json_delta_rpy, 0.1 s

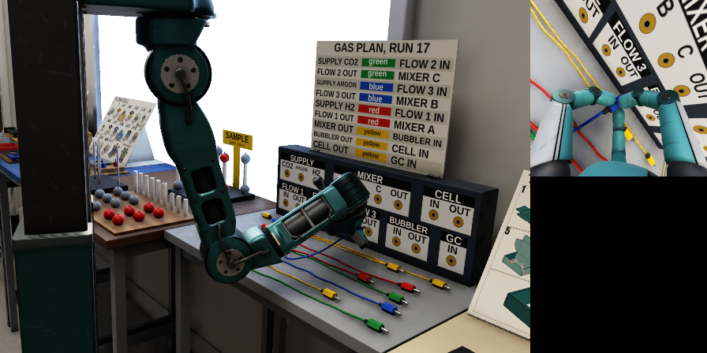R 525 144 76, 71 49 -50, 67 -69 27, 12, tips 0 -14 136, 8 4 135, -16 9 136. Base. Camera -50 -882 456, 31 93 -22, 95 -31 3

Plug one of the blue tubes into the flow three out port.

{"arm": {"position": {"x": 7.3, "y": 11.8, "z": -8.9}, "rotation": {"roll": 0.1, "pitch": 2.2, "yaw": 1.6}, "grip": 0.00, "thumb": {"thumb_x": 0.0, "thumb_y": 1.5, "thumb_z": -1.0}, "middle": {"middle_x": 1.0, "middle_y": -1.0, "middle_z": -1.0}}}
